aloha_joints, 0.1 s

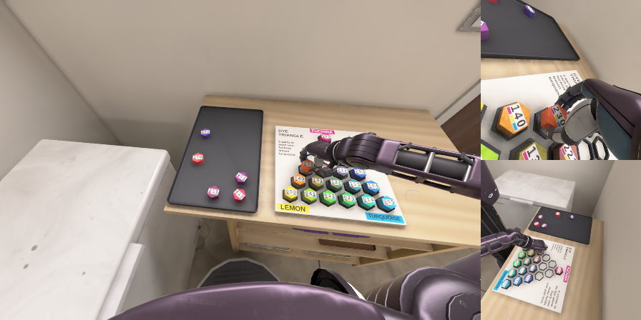R joints 79 79 -102 125 48 -42 44, 428 -253 901, 0 0 -100, 95 32 0, 31, tips 13 17 104, 20 61 105, 5 61 106, -8 34 48, -18 34 43. Torso joints 677. Base. Camera 123 -9 1388, 57 -4 -82, -8 -100 0
[1.374, 1.376, -1.780, 2.173, 0.842, -0.739, 0.775, 0.38, 0.013, 0.017, 0.104, 0.020, 0.061, 0.105, 0.005, 0.061, 0.106, -0.008, 0.034, 0.048, -0.018, 0.034, 0.043, 0.677, 0.000, 0.000, 0.000]

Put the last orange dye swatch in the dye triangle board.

[1.373, 1.375, -1.782, 2.168, 0.846, -0.732, 0.767, 0.20, 0.014, 0.031, 0.102, 0.019, 0.055, 0.104, 0.005, 0.054, 0.104, -0.008, 0.034, 0.047, -0.018, 0.034, 0.043, 0.677, 0.000, 0.000, 0.000]
